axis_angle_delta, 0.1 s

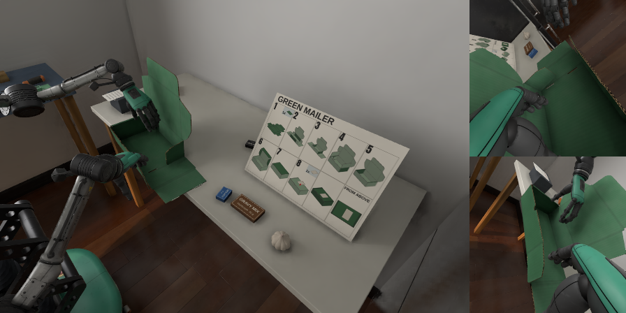R 424 -227 906, 22 0 -98, 63 76 14, 96, tips 16 -12 123, 21 105 124, 4 106 125, -13 107 122, -28 104 102. L 609 33 901, 8 0 -100, -3 100 0, 96, tips 15 8 124, 21 -102 126, 4 -102 125, -13 -103 122, -28 -100 105. Base. Camera 255 -820 1477, 54 52 -66, 70 -71 1

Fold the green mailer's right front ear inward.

right position: -0.1 0.1 0.1; rotation: -0.88 0.39 -0.26 0.2; thumb: 0.0 0.1 0.0; index: 0.0 0.0 0.0; middle: 0.0 0.0 0.0
left position: 0.0 -1.2 -5.1; rotation: -0.19 -0.96 0.18 0.8; gripper: 9.6; thumb: 0.0 0.3 -0.1; index: 0.0 -0.4 -0.1; middle: 0.0 -0.4 -0.1; ring: 0.0 -0.3 -0.1; little: 0.0 -0.3 -0.1
base: 0.0 0.0 0.0
